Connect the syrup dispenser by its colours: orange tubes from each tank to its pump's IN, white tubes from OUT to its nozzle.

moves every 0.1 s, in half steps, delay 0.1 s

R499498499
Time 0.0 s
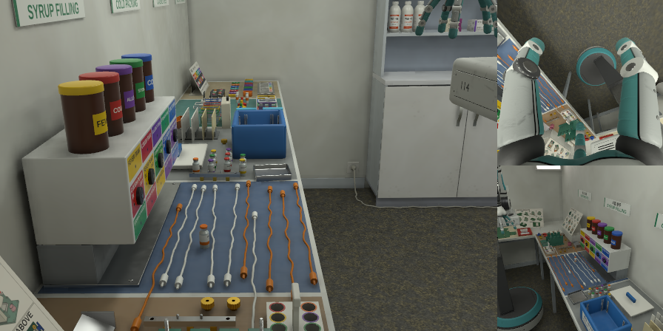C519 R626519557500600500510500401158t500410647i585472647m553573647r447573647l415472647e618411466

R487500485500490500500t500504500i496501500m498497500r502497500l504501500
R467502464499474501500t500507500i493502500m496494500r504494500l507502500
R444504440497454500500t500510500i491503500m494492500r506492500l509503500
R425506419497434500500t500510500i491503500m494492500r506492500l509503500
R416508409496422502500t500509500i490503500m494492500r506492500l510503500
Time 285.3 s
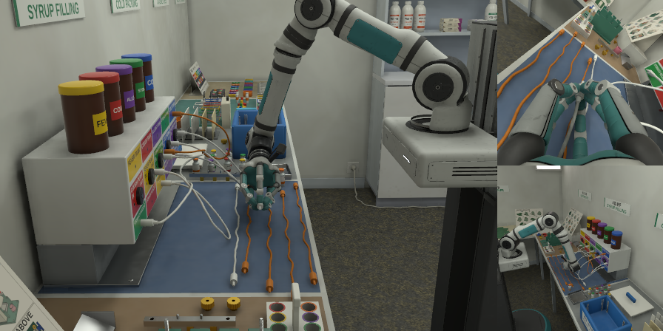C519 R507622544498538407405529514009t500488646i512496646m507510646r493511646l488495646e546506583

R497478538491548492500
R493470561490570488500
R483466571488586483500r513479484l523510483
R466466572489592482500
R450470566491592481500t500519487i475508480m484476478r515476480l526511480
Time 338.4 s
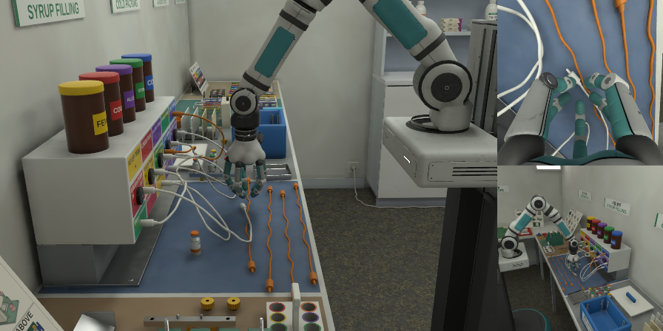C519 R498627570499600504524504403033t500476647i523492646m514520647r486520647l477492647e558482558

R492534512
R485524519
R489520515
R497518506
R503514500
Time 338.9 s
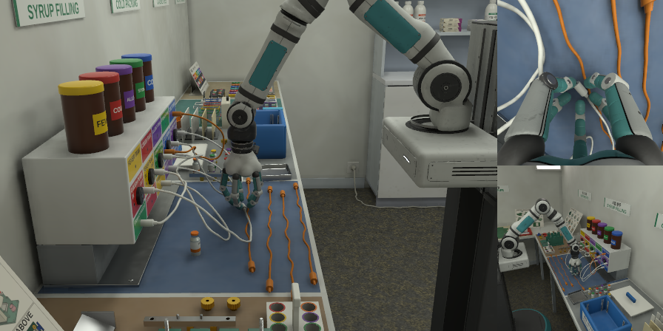C519 R495634573499600504525504403033t500476647i523492646m514520647r486520647l477492647e552487560

R501506501t500502500i499501500m499498500r501499500l501501500
R503502500t500506500i496502500m497496500r503496500l505502500
Rm497496500
R503500497t500506500i495501500m497496500r503496500l505501500
Rt500502499i495501500m500500499r500500499l505501500
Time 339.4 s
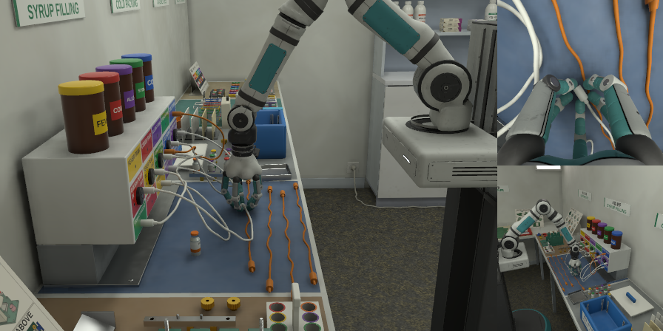C519 R495635572499600504525504403027t500479648i519494647m513517647r487518648l481494647e552488560

Ri495501500m500500499r500500499l505501500
Ri495502500l505502500
Ri495502500l505502500
Ri495502500l505502500
Ri495502500l501500500
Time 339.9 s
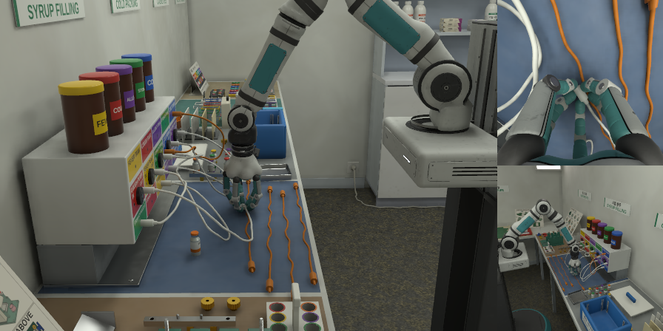C519 R495635572499600504525504403028t500480647i514495647m513517647r486519647l486496648e552488560

R491500495500494500500t500504498i495502497m497496498r503496498l505502497
R477502487500486500500t500507496i490503493m493492495r507491495l511503493
R465502482500482500500t500510495i486505490m491488493r509487492l516505490
R464500480497482500500
R474500487497486500500t500505497i489502493m493494495r508493495l511502493
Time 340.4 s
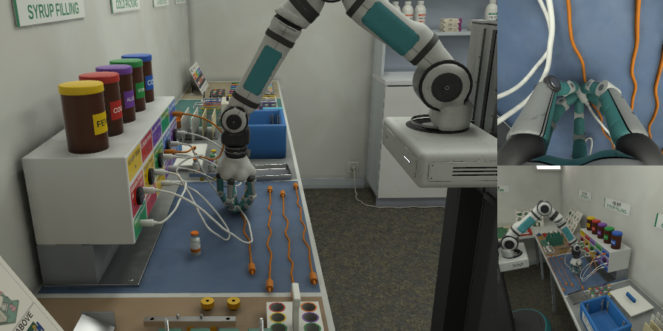C519 R489635569499600504536504407018t500485644i512498646m513512645r487512644l488498646e549490558

R490500493t500496500i501498498m498503499r502502499l499497498
Rt500488502i513494500m503510501r497510501l487493500
R501502501t500486502i516493501m505512502r495512502l484493501
Rt500489502i515494502m505512502r495512502l484494502
Ri508497501r497506501l492497501
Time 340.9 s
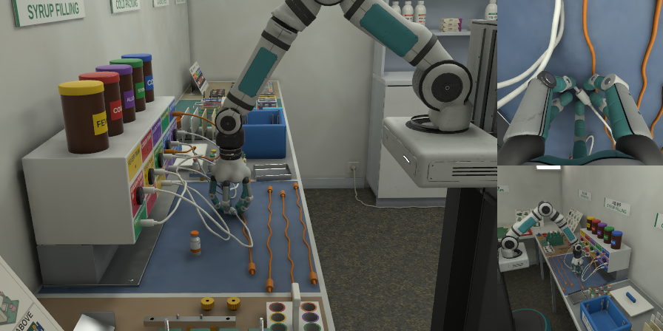C519 R487636568499600503539503408040t500471646i526492646m516521645r483523646l475492646e548491558

R501496501r499502501
R501496501m501504501r500499500
R501492501m501502501
R503486500m500499500
R503470500
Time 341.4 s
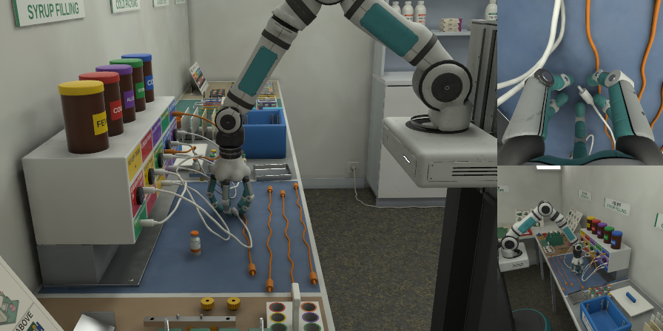C519 R487634568499600503539503408046t500470647i529491646m519526647r482525647l472491646e549490558

R503448500m500499500
R504438501t500504500i497501500m498497500r502497500l503501500
R504446501t500505500i496501500m497496500r503496500l504502500
R503466503t500505500i496501500l504502500
R501484501t500501500i498500500r501499500l501500500
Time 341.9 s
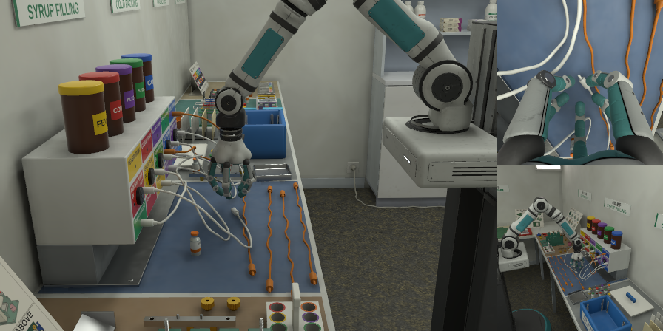C519 R488622568499600503538504408037t500474647i526492646m516522647r484521647l475492647e556483557

Rt500504499i495501498m497496498r503496498l505501498
Rt500501500i499500500m499499500r501499500l502500500
R501500501499498501500t500502499i498501499m499498499r502498499l502501499
Rt500504498i494502498m496495498r504495498l506502498
R501498501500500500500t500499500i501500500m500501500r500501500l499500500
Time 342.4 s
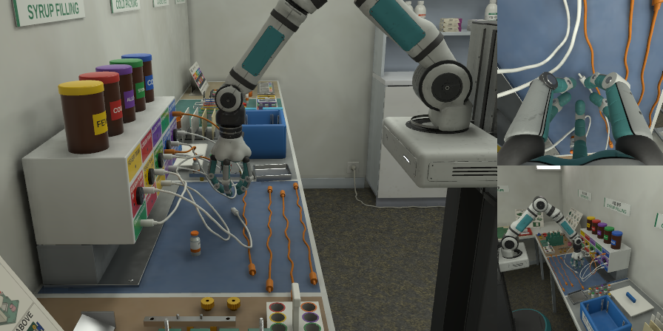C519 R488621568498600503539503408032t500477646i523492646m514520646r486519646l478493646e556483557

R503498500t500498501i501500501m501501501r499501501l498500501
Rm502502502r498503502
hold
R501498501
R504506498
R509528487500504500500
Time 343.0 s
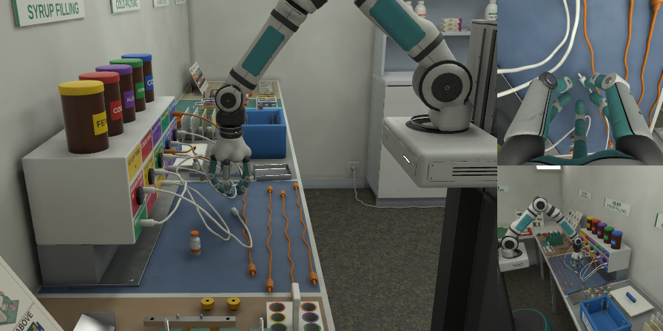C519 R488622568499600503539503408033t500476646i523493646m515520647r486520647l477493646e556483557

R513550480500506500500
R511554485
R507546495
R503532500
R501520501
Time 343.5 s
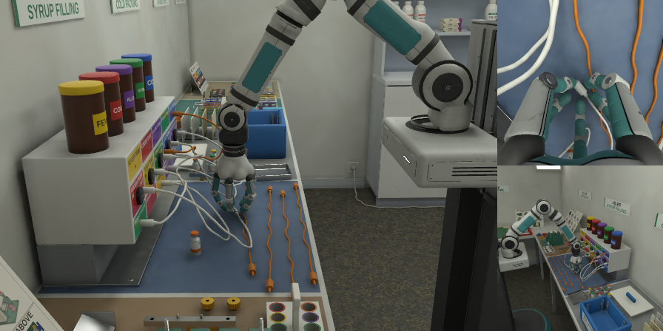C519 R490634565499600503537503407033t500476646i523493646m515520647r486520647l477493646e550489556

R501512501
R501508501t500502500i498500500r501498500l502500500
Rt500501500m499499500r501498499
R500506503t500502499i497501499m497497499r503496498l503501499
R499506504t500502499i497501499l503501499
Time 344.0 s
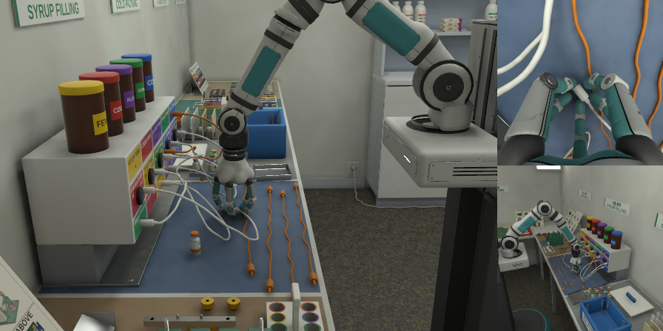C519 R490635564499600503537503407030t500477646i522493646m515519646r487518646l479493646e549490556

R500504506506502503500
R501500501519502509500
R503496497530500514500
R504492496535498516500
R504490496536500514500
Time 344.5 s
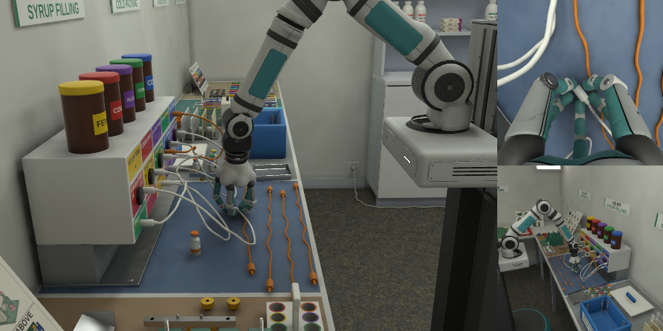C519 R490635565494598518535519408027t500478645i519494645m513518645r488516645l481494645e550489552

R504490496536500514500r501499500
R504490493537500516500
R504490493537500516500m499498499
R503492494535500516500
R504492496535500516500
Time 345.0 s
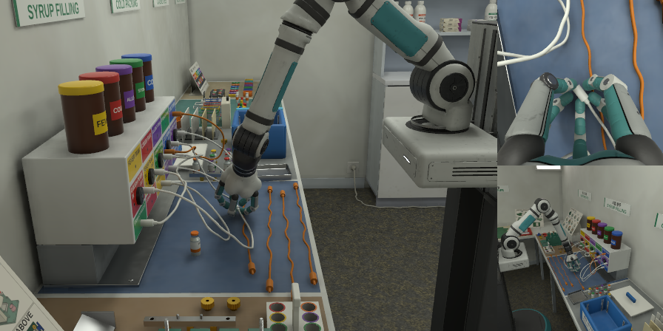C519 R490632564481585549531553421026t500478646i519494645m513518646r488516645l481494645e550489541

R505494494536500514500
R504494493536500514500
R504496493535500516500
R504496493535500516500
R504496493536500514500
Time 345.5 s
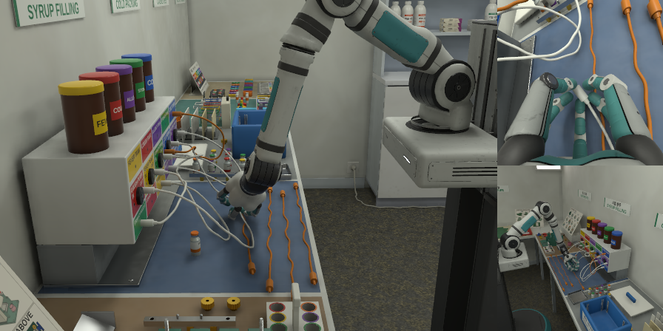C519 R491630562471559576521581445025t500478645i519494645m512517645r489515645l481494645e545499526

R504498493536500514500t500501500l501500500
R505498494533500514500
R506498497520500508500t500500501i500500501m501501501r500500501l500500501
Rt500502501i498501501m499499501r501498501l502501501
Rt500503501m499499502l503501501
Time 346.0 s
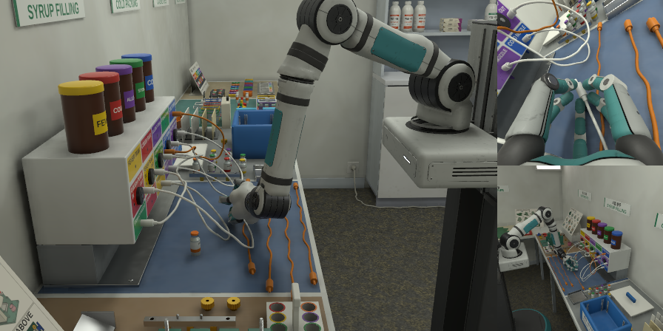C519 R491629561467537587514593465025t500479646i520493646m512517645r489516646l481494646e542509519

Rt500504501i496501501m498498501r502497501l504501501
R501498501t500505500i496501500m497497500r503496500l505501500
Rt500505500i495502500m497495500r503496500l505502500
R501496501t500506500i495502500m497495500r504495500l506502500
Rt500505500i495502500m500500499r501500500l505502500
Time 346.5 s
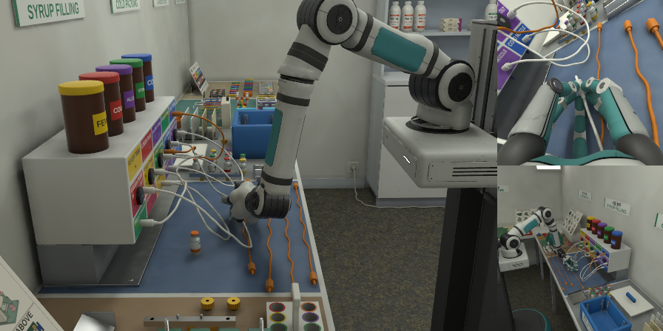C519 R491629561467538586514593465013t500487647i514496647m510513647r491511647l487496647e542509519

R501496501t500505499i495502499r500501499l506502499
R501494501t500506499i499500499m500502499l508502501
R501490501t500506499l506501501
R501484501t500506499l502500498
R501478501t500504497i494501497m497496498r504495497l510502494
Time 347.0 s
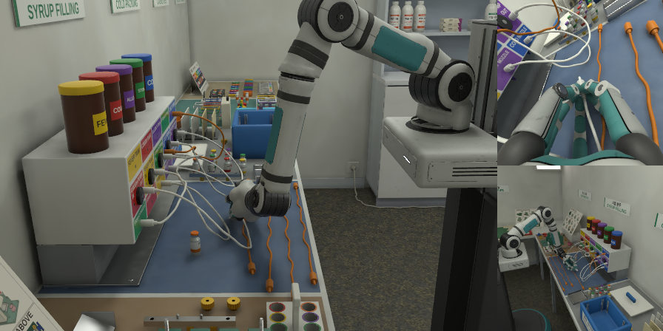C519 R491627561467538586514593465013t500491648i513497647m511515647r491513647l490499650e543507519

R501470501t500511492i483505490m490487491r510486490l521505486
R503468503t500519485i472508480m483477481r517476480l533508476
R503478503t500525481i466510472m479473474r521472473l541510468
Ri467509472
Rl540509467
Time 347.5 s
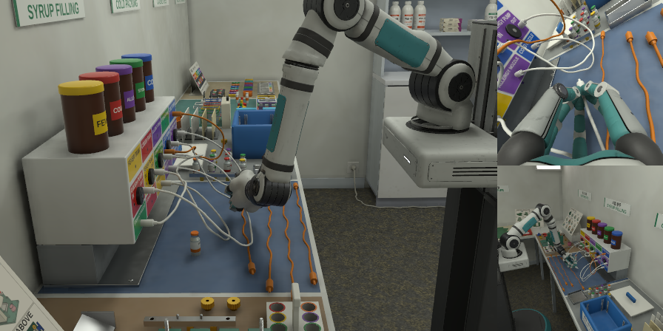C519 R491622561467538586514593465005t500495644i510499645m511511645r492509646l492500649e545503520

Rt500521484l541509466
hold
hold
hold
hold
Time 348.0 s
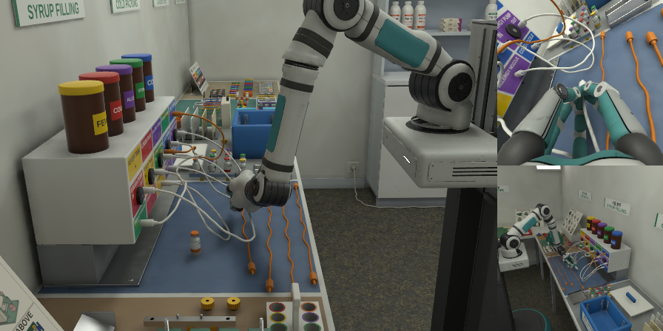C519 R491622561467538586514593465004t500495644i509498645m510509644r493509646l494501649e545503520

hold
hold
Rt500502499i493501497m495498498r504494496l512501494
Rt500511493i481505487m488488490r512484487l525504483
Rt500520484i470508475m481478478r519474474l538508468
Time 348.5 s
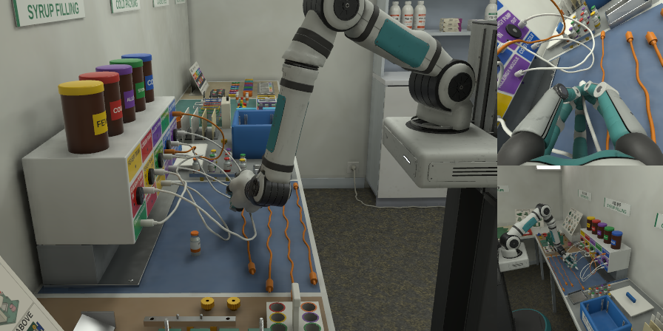C519 R491622561467538586514593465006t500494646i510498646m510509645r493510646l493500649e545503520

Rt500519486i473508478m482480481r517476478l536508473
Rt500515490i478506484m485485487r514480484l530507480
Rt500510494i483504489m489489491r510485489l524505485
Rt500506496i489502493m492494495r507490493l518503490
R500502503t500503498i494501497m495498498r504494496l512502494
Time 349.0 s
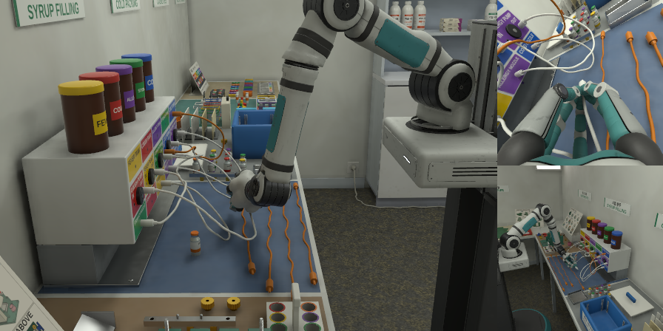C519 R491622561467538586514593465005t500494645i509498646m510509645r494510646l493500650e545503520

R492518509
R484534518t500504498m495498498r504494496l512502494
R481540521t500495500i501499498m499503499r499500498l502499497
R484536518t500481501i515494500m506512501r491511500l485493498
R492520509t500475500i523492500m510518501r487517500l472489498
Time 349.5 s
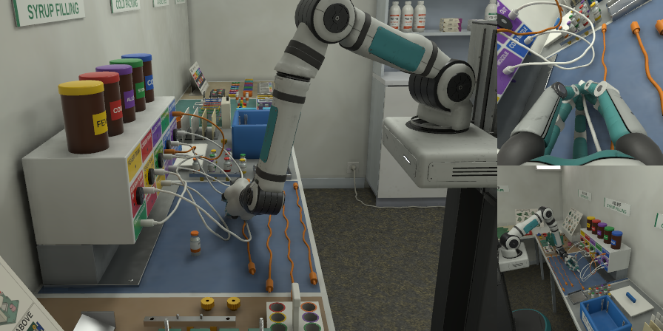C519 R488629564467538587514593465011t500490646i512497646m511512645r492512646l491499650e541509521

Rt500477500i521493501m511516501r488517500l475491497
R504500501t500487500m510516502r492511500
Rm509517503r495508501
R506506500m509518503r495509502
R507506498m509519503r495509502
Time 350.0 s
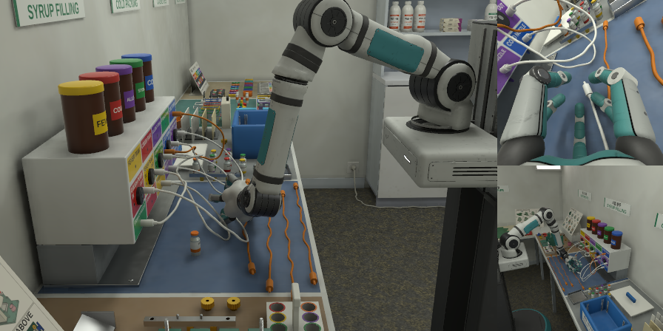C519 R486630564467538586514593465046t500464647i534489647m518520644r481524645l466489646e540510522

Rm509520503r495510502
R508504500496500499500m509521503r495511502
R506488505481500494500m508522504
R505472510464500486500m508522503r496511502
R502460515448502479500m506518502r499504501
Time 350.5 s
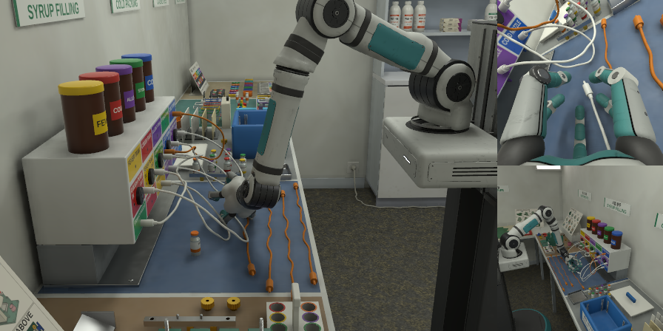C519 R487628565468547582517588456062t500464647i534489647m524532647r477532647l466489646e541506524

R502456518438502476500m502507501r502497500
R501462514443500480500m496491500r503494499
R499472510453500483500m494486499
R498478509458500483500m494487499
R496478510458500483500
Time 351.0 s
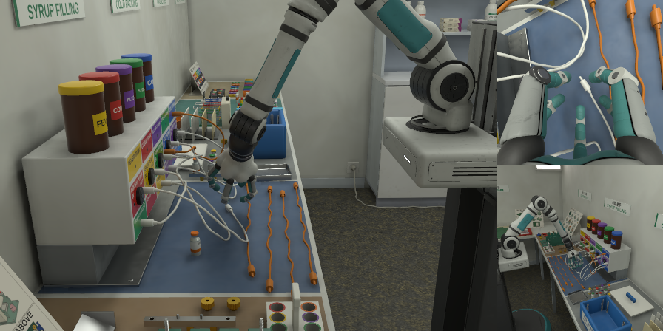C519 R487620567483587546531549419059t500464647i534489647m523533647r479530646l465489646e557482543

R498480511460500485500
R499482510460500485500
R500482508460500485500m500499500
R500484508464500486500t500504500i496501500m498496500r502497500l503501500
R500488506471500490500t500507500i493502500m496493500r504494500l506502500
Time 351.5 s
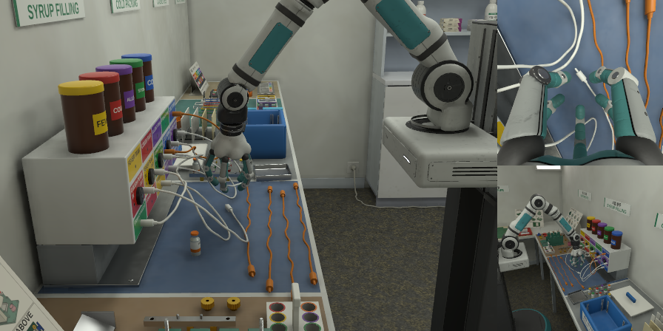C519 R486616568496599512535513407055t500464647i534489647m521529647r479529646l466489646e560480554

R501494501481500494500t500510500i490503500r506492500l509503500
R503496500t500505500i495501500m496495499r503496500l506502500
Rt500505500i495502500m496495500r503496500l505501500
Rt500501499i498501499m498498499r501499499l501500499
Rt500510496i486505494m492489494r508489494l513504494
